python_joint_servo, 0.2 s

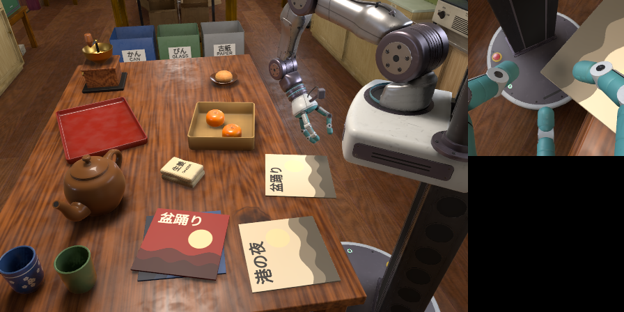R joints 27 72 96 61 -60, 238 -89 60, -67 34 -66, 68 63 -37, 48, tips 0 -31 123, 26 15 123, -27 15 123. Torso joints 632. Camera 51 795 636, 38 -71 -60, -89 -46 -1
arm.servo_j([0.468, 1.254, 1.674, 1.060, -1.055])
arm.gripper.move(0.048)
arm.move_thumb(0.000, -0.031, 0.123)
arm.move_index(0.026, 0.015, 0.123)
arm.move_middle(-0.027, 0.015, 0.123)
torso.move(0.632)

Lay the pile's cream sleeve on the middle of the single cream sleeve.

arm.servo_j([0.466, 1.341, 1.579, 1.107, -1.052])
arm.move_thumb(0.000, -0.031, 0.124)
arm.move_index(0.027, 0.015, 0.123)
